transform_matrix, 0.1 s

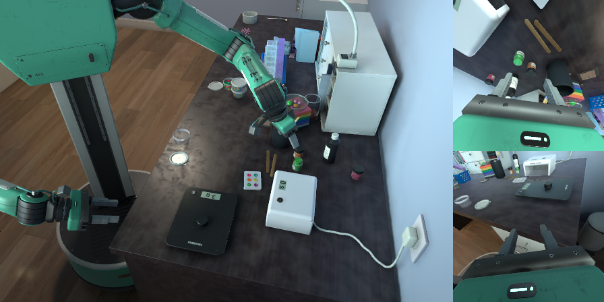R 434 20 40, 9 91 -39, 99 -10 0, 51. L 417 599 124, -2 43 -90, -100 -8 -1, 70. Camera 1143 90 857, -68 28 -68, 38 93 0
right matrix: 0.036 0.995 0.094 0.434 0.392 -0.100 0.915 0.020 0.919 0.004 -0.393 0.040; gripper: 0.051
left matrix: 0.079 -0.997 -0.021 0.417 -0.900 -0.080 0.428 0.599 -0.428 -0.015 -0.904 0.124; gripper: 0.070

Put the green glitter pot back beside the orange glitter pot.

right matrix: 0.035 0.995 0.094 0.434 0.391 -0.100 0.915 0.020 0.920 0.005 -0.392 0.040
left matrix: 0.079 -0.997 -0.025 0.415 -0.900 -0.083 0.427 0.596 -0.428 -0.011 -0.904 0.130
